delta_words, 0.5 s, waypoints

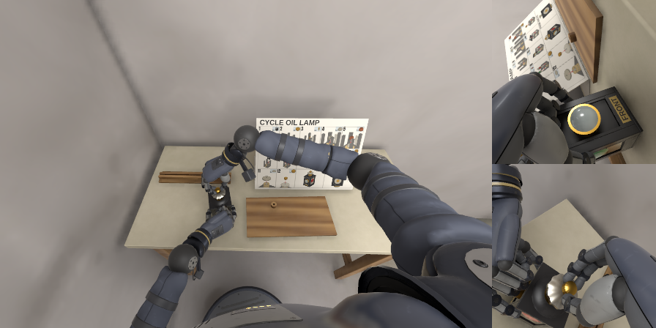R -94 548 336, 1 100 0, -97 1 -22, 10, tips 14 35 123, 23 61 125, 6 59 124, -10 40 59, -21 40 53. L -91 635 300, -17 45 88, -98 0 -19, 44, tips 14 -8 124, 14 -89 125, 6 -45 63, -10 -43 56, -22 -41 51. Camera 708, 0 78 63, 100 0 0

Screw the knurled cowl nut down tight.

R left 2 up 1 near 1 cw 56 tipleft 1 close 10t504515495i499492498m499493498r500501498l500501498 L down 1 tipaway 0 close 15t502479498i502520499m500500500r500500500l500500500
